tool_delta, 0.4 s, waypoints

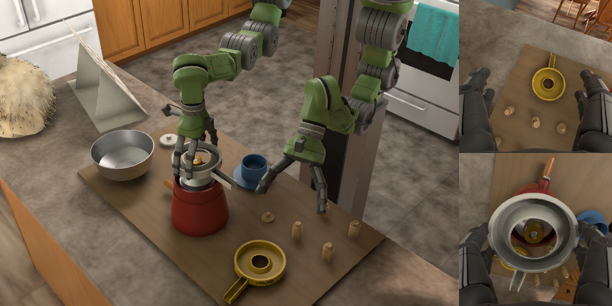R -98 828 1021, 0 100 1, 44 -1 90, 122, tips 19 -72 146, 18 65 148, -18 66 148, -18 -72 146. L 132 812 842, -29 77 -57, -89 0 45, 126, tips 18 74 147, 18 -75 146, -18 -75 146, -18 74 146. Base. Camera 1057, -1 63 78, 100 1 0

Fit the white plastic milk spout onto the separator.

R500500530501499504485t500505502i500483503m500485503r500524505 L500500499500499501500t500499500i500500500m500500500r500500500 B500500500
